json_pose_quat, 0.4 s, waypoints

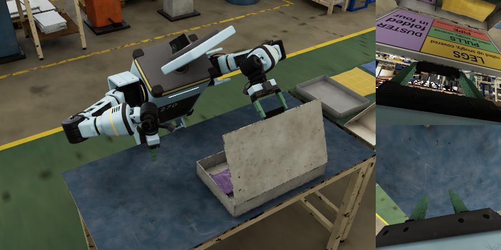R 401 -294 176, 0 0 -100, 97 -25 0, 51. L 637 139 371, 80 -3 -60, 3 100 0, 100. Base. Camera 1538 -818 1272, -68 42 -61, 53 85 -1
{"right": {"position": [0.401, -0.294, 0.176], "rotation": [0.001, 0.791, 0.611, 0.001], "gripper": 0.051}, "left": {"position": [0.637, 0.139, 0.371], "rotation": [0.449, 0.014, 0.893, -0.008], "gripper": 0.100}, "base": [0.000, 0.000, 0.000]}

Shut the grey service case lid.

{"right": {"position": [0.402, -0.295, 0.176]}, "left": {"position": [0.587, 0.135, 0.341], "rotation": [0.439, 0.015, 0.898, 0.001], "gripper": 0.090}}
